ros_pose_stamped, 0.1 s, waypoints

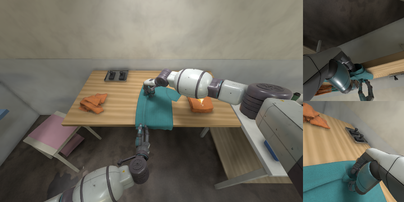R 841 18 31, 4 3 -100, 77 64 5, 26, tips 21 35 153, 30 81 155, 6 81 154. L 557 59 18, 96 7 27, -27 26 93, 25, tips 21 -36 153, 30 -80 154, 6 -81 154. Base. Head 0 48. Camera 190 0 671, 67 0 -74, 0 -100 0
right_pose: {position: {x: 0.8406, y: 0.0176, z: 0.0311}, orientation: {x: 0.426, y: 0.904, z: 0.022, w: 0.010}}
right_gripper: {position: 0.0264}
right_thumb: {thumb_x: 0.0215, thumb_y: 0.0346, thumb_z: 0.1533}
right_index: {index_x: 0.0296, index_y: 0.0814, index_z: 0.1551}
right_middle: {middle_x: 0.0058, middle_y: 0.0814, middle_z: 0.1544}
left_pose: {position: {x: 0.5570, y: 0.0594, z: 0.0179}, orientation: {x: 0.348, y: 0.496, z: 0.500, w: 0.619}}
left_gripper: {position: 0.0245}
left_thumb: {thumb_x: 0.0214, thumb_y: -0.0356, thumb_z: 0.1534}
left_index: {index_x: 0.0299, index_y: -0.0801, index_z: 0.1544}
left_middle: {middle_x: 0.0057, middle_y: -0.0809, middle_z: 0.1542}
base: {forward: 0.0000, left: 0.0000, turn_left: 0.000}
head: {pan: 0.000, tilt: 0.837}

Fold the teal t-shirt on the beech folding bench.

right_pose: {position: {x: 0.8407, y: 0.0177, z: 0.0489}, orientation: {x: 0.426, y: 0.904, z: 0.022, w: 0.010}}
right_gripper: {position: 0.0272}
right_thumb: {thumb_x: 0.0216, thumb_y: 0.0345, thumb_z: 0.1536}
right_middle: {middle_x: 0.0058, middle_y: 0.0817, middle_z: 0.1541}
left_pose: {position: {x: 0.5322, y: 0.0594, z: 0.0179}, orientation: {x: 0.348, y: 0.496, z: 0.500, w: 0.619}}
left_gripper: {position: 0.0251}
left_thumb: {thumb_x: 0.0214, thumb_y: -0.0357, thumb_z: 0.1533}
left_index: {index_x: 0.0300, index_y: -0.0800, index_z: 0.1544}
left_middle: {middle_x: 0.0057, middle_y: -0.0813, middle_z: 0.1543}
base: {forward: 0.0004, left: 0.0000, turn_left: 0.000}
head: {pan: -0.005, tilt: 0.836}
